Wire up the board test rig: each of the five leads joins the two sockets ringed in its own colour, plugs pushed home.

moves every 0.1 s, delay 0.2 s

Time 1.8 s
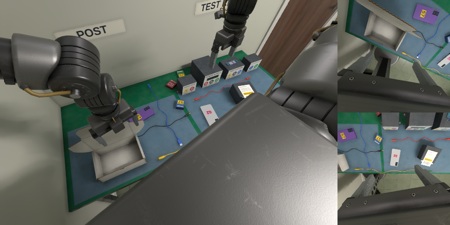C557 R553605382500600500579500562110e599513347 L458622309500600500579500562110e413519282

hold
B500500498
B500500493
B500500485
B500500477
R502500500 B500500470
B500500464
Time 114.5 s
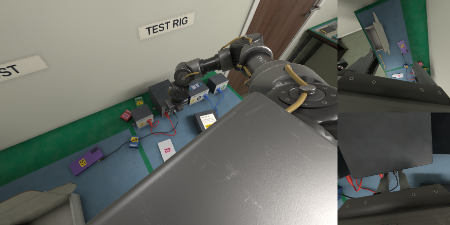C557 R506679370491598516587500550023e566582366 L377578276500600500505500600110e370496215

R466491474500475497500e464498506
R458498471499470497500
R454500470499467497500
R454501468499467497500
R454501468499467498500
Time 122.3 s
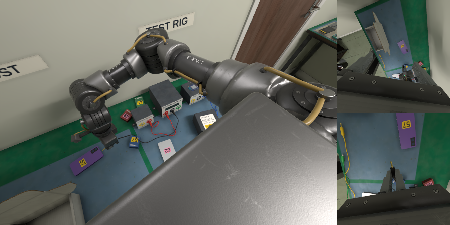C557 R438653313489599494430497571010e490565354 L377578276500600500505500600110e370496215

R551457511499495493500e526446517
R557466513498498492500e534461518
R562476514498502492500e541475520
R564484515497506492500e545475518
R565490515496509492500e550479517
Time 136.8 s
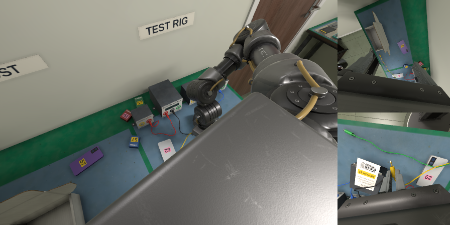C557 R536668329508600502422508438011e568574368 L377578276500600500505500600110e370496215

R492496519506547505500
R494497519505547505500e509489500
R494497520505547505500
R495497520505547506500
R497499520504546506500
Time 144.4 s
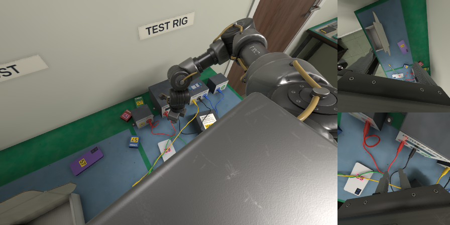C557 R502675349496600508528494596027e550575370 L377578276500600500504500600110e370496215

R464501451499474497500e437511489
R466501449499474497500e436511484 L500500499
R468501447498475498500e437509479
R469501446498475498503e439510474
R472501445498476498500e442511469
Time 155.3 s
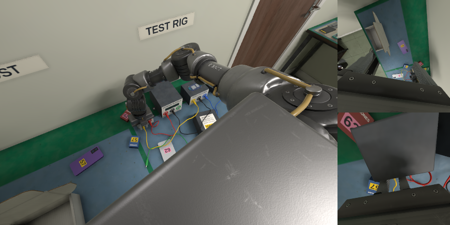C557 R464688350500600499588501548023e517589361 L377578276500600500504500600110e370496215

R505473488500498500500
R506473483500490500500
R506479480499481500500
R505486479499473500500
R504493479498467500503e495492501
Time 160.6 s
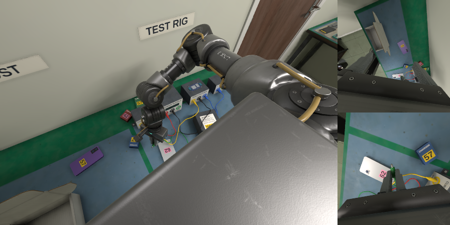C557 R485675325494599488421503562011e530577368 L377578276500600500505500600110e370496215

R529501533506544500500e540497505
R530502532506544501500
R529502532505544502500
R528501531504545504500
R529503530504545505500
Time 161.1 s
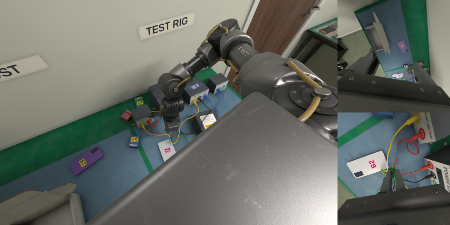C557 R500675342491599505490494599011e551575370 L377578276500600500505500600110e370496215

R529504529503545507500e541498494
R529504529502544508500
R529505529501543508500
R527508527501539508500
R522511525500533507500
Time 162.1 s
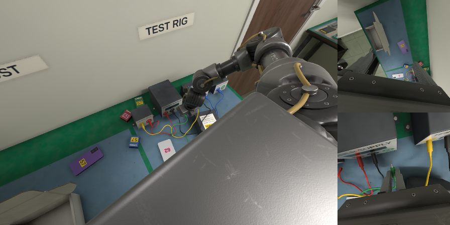C557 R520686370488597522588500548011e577579364 L377578276500600500504500600110e370496215

hold
hold
R500499499
hold
hold
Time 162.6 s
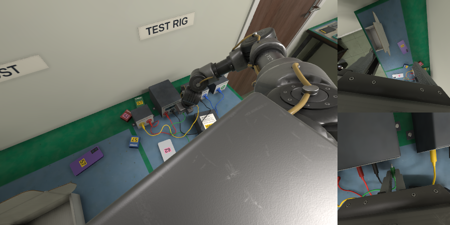C556 R518687374488597522588500548011e575579365 L377578276500600500505500600110e369496215

hold
hold
hold
hold
hold
hold
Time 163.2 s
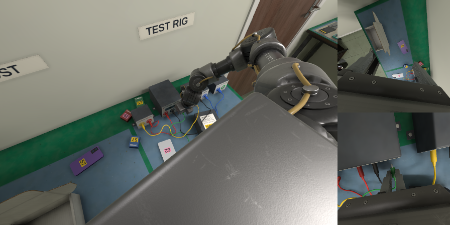C557 R518687374488597522588500548011e575579365 L377578276500600500505500600110e370496215

R499500501500501500500
R498499502
R497499504
R497499505
R498500505
R498500505
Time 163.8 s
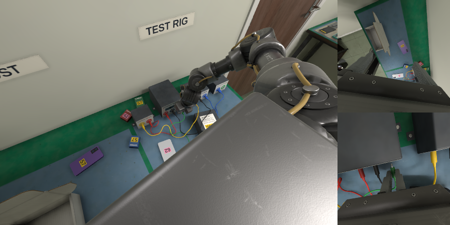C557 R517687375488597522588500547011e574579365 L377578276500600500505500600110e370496215

R497500505
R497499505
R497499506
R496500508
R495500510
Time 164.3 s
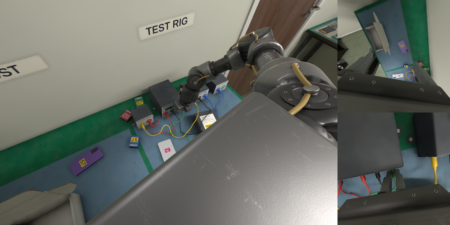C556 R516687377488597521588500548011e573579366 L377578276500600500504500600110e370496216

R495500511501501500500
R494500512
R493501514
R493501515
R492501515
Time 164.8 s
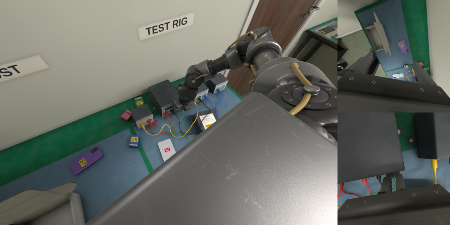C556 R515687378489597520588500548011e571580367 L377578276500600501505499600110e369496216

R499501502500500500500
R499501502502500501500
hold
hold
hold
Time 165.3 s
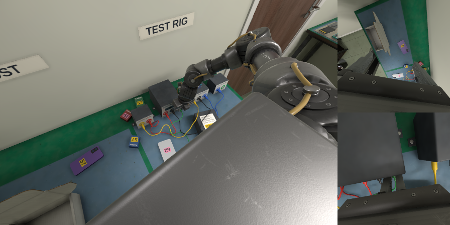C557 R516687378489597521588500548011e572580366 L377578276500600500505500600110e370496215

hold
R500500501501501501500
R501500499
L500500501
hold
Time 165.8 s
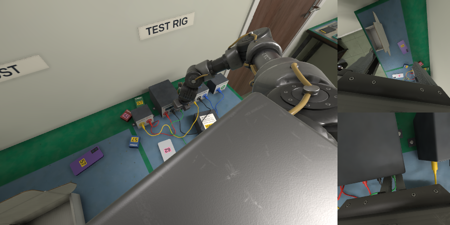C557 R516687378488597522588500547011e573580366 L377578276500600500505500600110e370496215

hold
R501500499500500500512
hold
hold
hold
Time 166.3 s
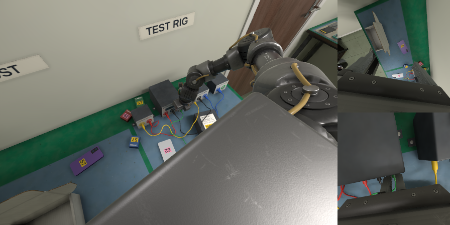C557 R516687378488597522588500547017e573580365 L378578276500600500504500600110e370496215

R500497499 L500500499
R502485496
R507473492501498499500
R516469488501489497500
R523472486502478494500
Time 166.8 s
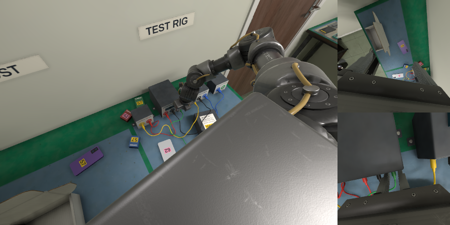C557 R517683376488597522588500547023e576577365 L378578276500600500504500600110e370496215

R529480486502467491500e523481495
R533488487503459488500e523483494
R533493488502455487500
R531496488502454487503
R528497488501454488500
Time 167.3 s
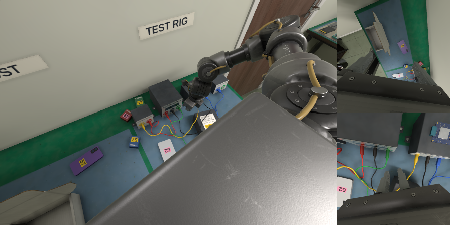C557 R532672369492598520543485589023e589568362 L377578276500600500504500600110e370496215

R527497487501453488504
R524497486500452489500
R522498485500452489500
R521498485499452489500e511494494
R520498485499452489500e509494495
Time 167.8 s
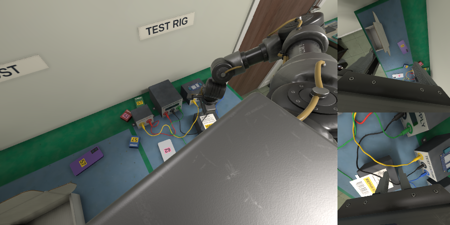C557 R544670363496599517465483592027e598565357 L378578276500600500504500600110e370496215

R519498485498452490500e509497493
R519499483498452490503e510497494
R519499482497452491500
R517499482496452491505
R517499481496452491500
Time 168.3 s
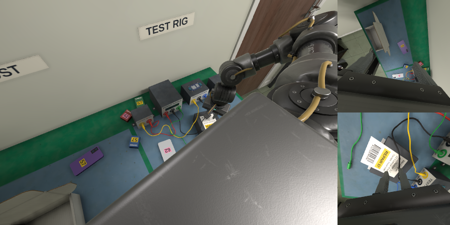C557 R555669354502599513405498532030e604563354 L378578276500600500504500600110e370496215

R517499481495452492500
R517498481494452492500
R517498479493451493500
R517499478493452494500
R517499476492452495503
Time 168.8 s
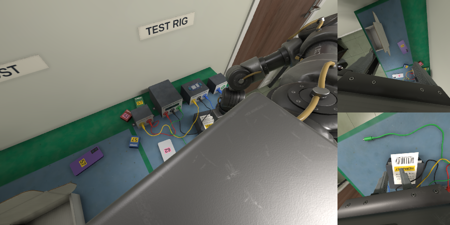C557 R564669344508599508416511447032e608562350 L378578276500600500504500600110e370496215

R519499474492453495500
R520499473492453496500
R520499472493455495500
R520498473495459495500
R517498477497468495500
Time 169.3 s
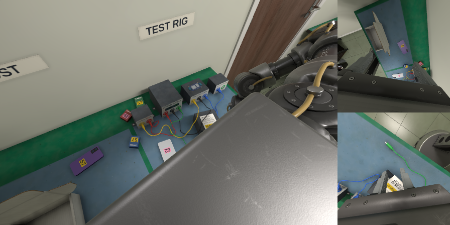C557 R574668331512599503487504401035e613562345 L378578276500600500505500600110e370496215

R513499483498478496500
R506500491499488498500
R502500497
hold
hold
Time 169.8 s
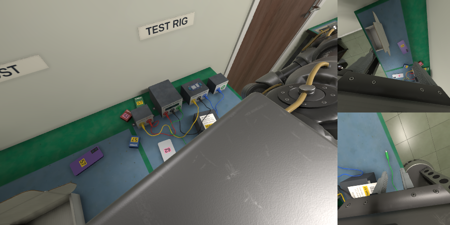C557 R580668322517598505531500405035e615562344 L378578276500600500504500600110e370496215

R503506503499506501500
R508515508499509502500
R515526515500503501500
R521534520501495499500
R519531519501494499500
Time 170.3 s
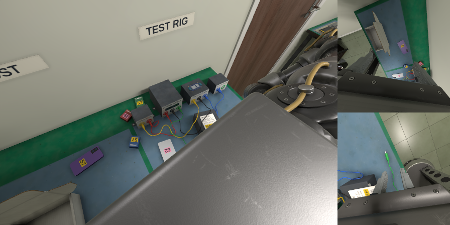C557 R583672324516599503523499403035e617562342 L378578276500600500505500600110e370496215

R513522513
R506511506500499500500
R502503502
hold
hold
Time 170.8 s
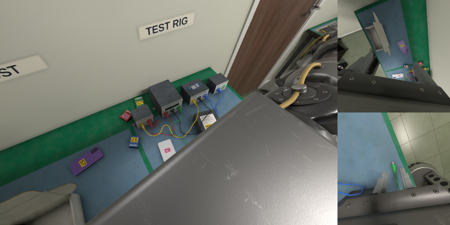C557 R590684331517598505530499405035e615564343 L377578276500600500504500600110e370496215

hold
hold
R500507499500500501494
R500514499501500501488
R500520499
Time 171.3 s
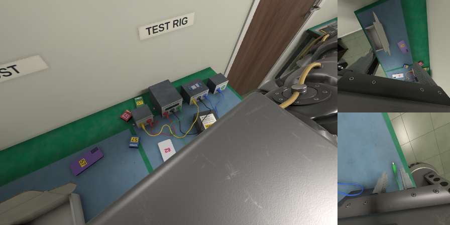C557 R590684331517598505530500405035e615565343 L378578276500600500504500600110e370496215

R500522499500501500500
R500519499
R500513500
R500506500e499506499
hold
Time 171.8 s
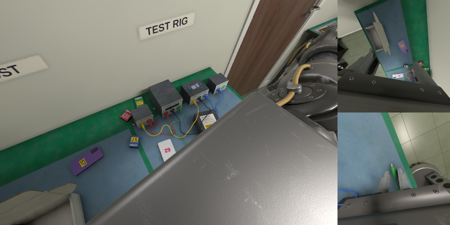C557 R590694331516599505529500404023e610572346 L378578276500600500505500600110e370496215

hold
R500500500500500500477
hold
hold
hold
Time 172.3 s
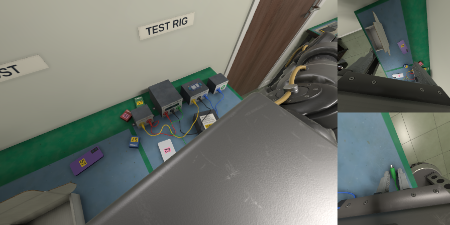C557 R590695331516599505529500404011e610572346 L378578276500600500504500600110e370496215

R500500500
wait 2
R498486500
R494470498500501501500
R484458494497505503500
R472453490494510506500
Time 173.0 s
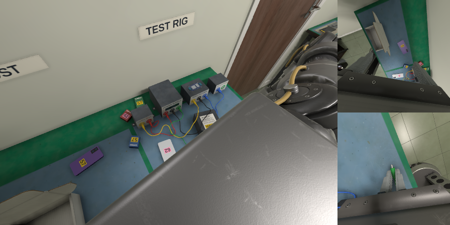C557 R589691331516599505529500404010e613568344 L378578276500600500505500600110e370496215

R462452488489516508500
R458454489485519508500
R456456494486519504500
R455456501488518499500
R455457508491520494500
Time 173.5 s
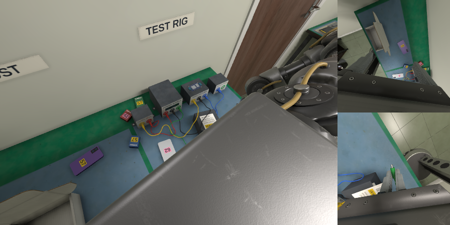C556 R572667326503599487506486401010e617559342 L378578276500600500504500600110e370496215

R457460514494522491500
R463465520498526490500
R472472525502529490500e471491523
R483481528504531491500e480484516
R493487530506533492500e492483507
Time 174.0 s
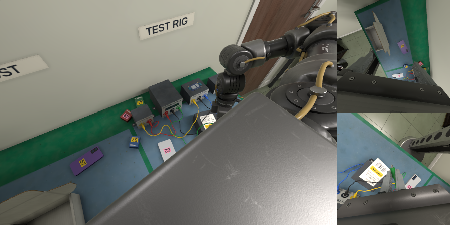C557 R551647333506597475464479409011e602559355 L378578276500600500504500600110e370496215

R500492531507537493500e502486500
R505496532508539494500
R508499532509541495500
R510501532508543496500
R513503531508545496500
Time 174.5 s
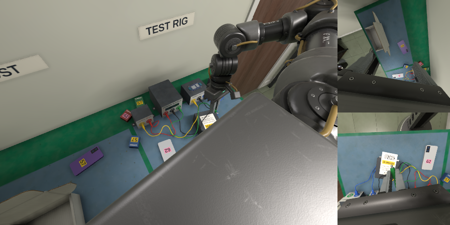C557 R549642349504598483414495450011e603554355 L378578276500600500505500600110e370496215

R515505531508545497500
R516507529508545498500
R517508528507545499500
R517509528506544500500
R519511527506545501500
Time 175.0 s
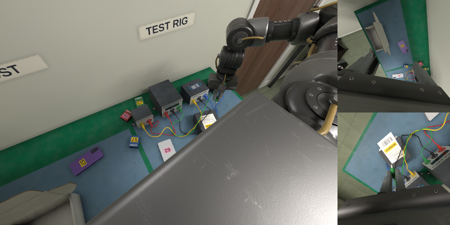C557 R557644365500600495404502529011e610555349 L378578276500600500504500600110e370496215

R520512525506545502500
R521514523505545502500
R523516523503545503500
R523517522503544504500
R524518521503543505500
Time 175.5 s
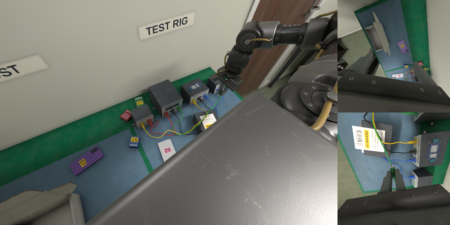C557 R568652380497600505465494593011e615556345 L378578276500600500504500600110e370496215

R523518519502541505500
R515512512501525503500
R506504504501509501500
hold
R499499499
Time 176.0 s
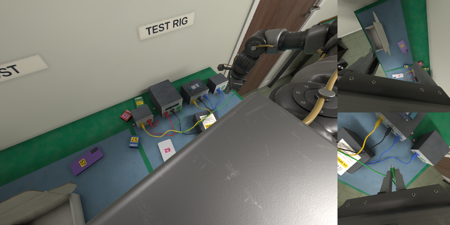C557 R577659388495599510519491598011e616556343 L377578276500600500504500600110e369496215

hold
hold
R511510509500517502500
R522520519500534505500
R529526524500541506500
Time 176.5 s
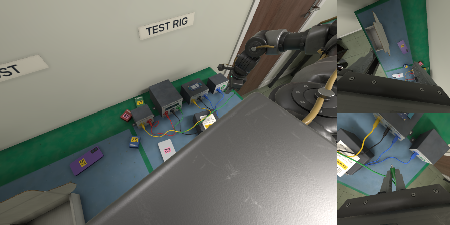C557 R578659388495599511521490597011e616557343 L378578276500600500505500600110e370496215

R530528525500539506500
R531531526500536506500e485510514
R528534527499531506500
R516536527500521504500
R504537524500511502500
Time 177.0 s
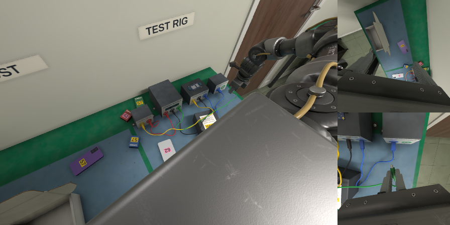C557 R594676403492599514582499557011e608562350 L377578276500600500505500600110e369496215

R493526522501504500500
R490513520
R493504512
R497500504500500500500
hold
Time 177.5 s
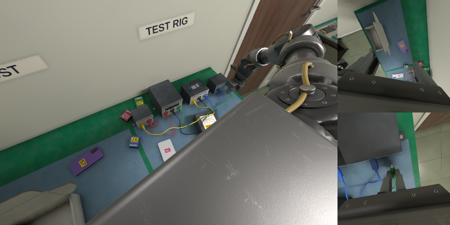C557 R593688413492599515588500548011e595574357 L378578276500600500505500600110e370496215

R500500499
hold
hold
hold
R499499502
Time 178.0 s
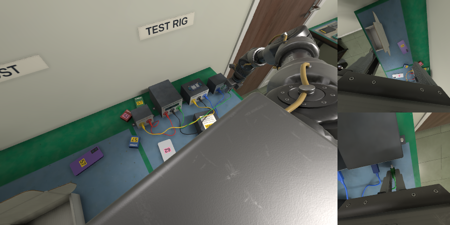C557 R593688413492599515588500548011e595574357 L377578276500600500504500600110e370496215

R498499504
R497500505
R497500505
R497500505
R497500505
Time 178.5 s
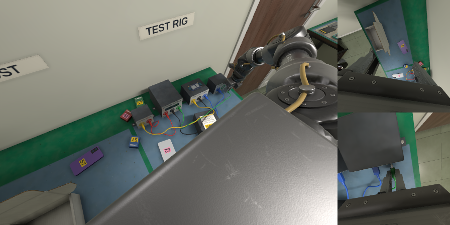C557 R592688415492599515588500548011e593575358 L378578276500600500505500600110e370496215

R497500505
R497500505
R497499506
R496499507
R496500508
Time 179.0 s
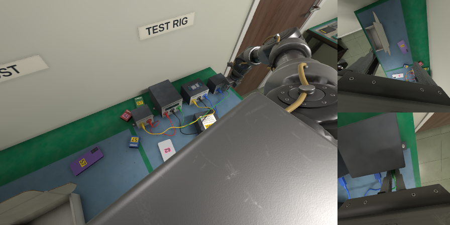C556 R590688418492599514588500548011e590577360 L377578276500600500505500600110e370496215

R496500509
R495500510
R495500510
R495500511
R494500513
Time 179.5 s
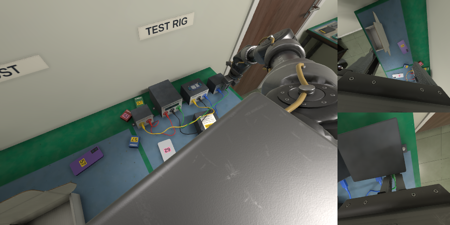C556 R589688419492599513588501548011e587578361 L377578276500600500505500600110e370496216

R493500515
R499502502500500500500 B500500500
R500501502502500500500
hold
hold
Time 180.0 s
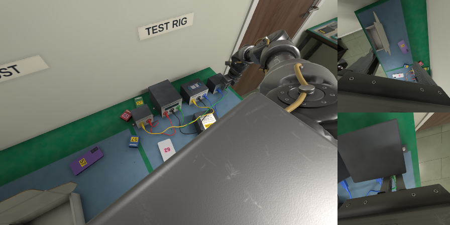C556 R590688419493599513588500548011e587578360 L378578276500600500505500600110e370496215

hold
hold
R501500500502500501500 L500500502
R502500499
R501499499 L500500500
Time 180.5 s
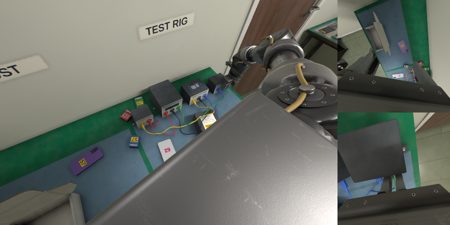C556 R590688419492599514588500548011e588578360 L378578276500600500504500600110e370496215

hold
hold
hold
R501499498500500500512
hold
hold
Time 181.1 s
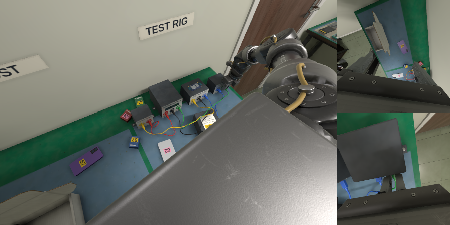C557 R590688419492599515588500548011e590577359 L377578276500600500505500600110e370496215

hold
hold
hold
R501493499
R503481495
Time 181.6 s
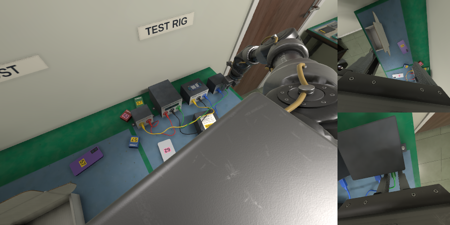C557 R590687418492599515588500548023e590577359 L377578276500600500504500600110e370496215

R506466489500502500505
R510454482500505500500
R513448476500507501520
R515448471499508502500
R516450470498508502508
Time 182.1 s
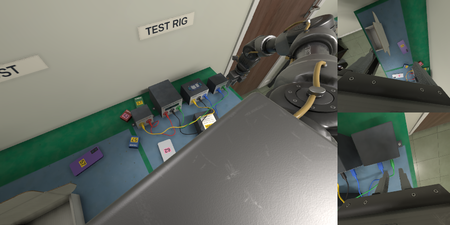C557 R594666410492598516591501541043e606562352 L377578276500600500504500600110e370496215

R516453470498507501500
R514461475499506501500
R510470481499504501500
R506482488499502500500
R503493495500501500500
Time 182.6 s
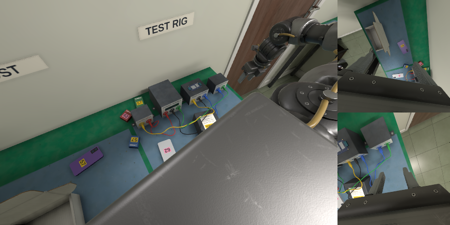C556 R601647398492599515595503532050e624554334 L377578276500600500504500600110e370496215

R500499500
hold
hold
hold
hold
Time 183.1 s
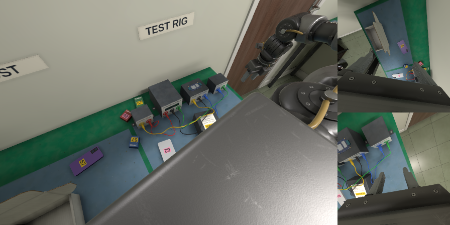C557 R602645396492599515595503531050e625553332 L377578276500600500505500600110e370496215

hold
hold
hold
hold
hold
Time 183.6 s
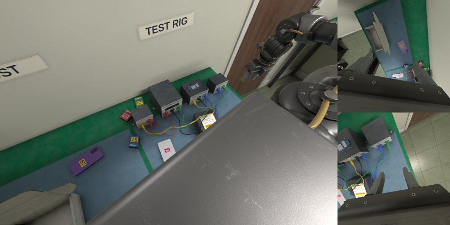C557 R602645396492599515595503531050e625553332 L377578276500600500505500600110e370496215

hold
hold
hold
hold
hold
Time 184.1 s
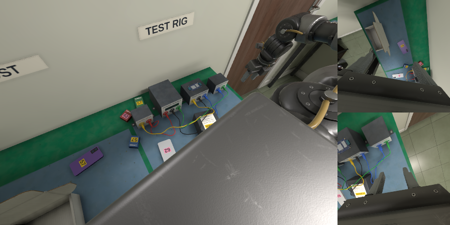C557 R602645397492599515595503531050e625553332 L377578276500600500504500600110e370496215

done
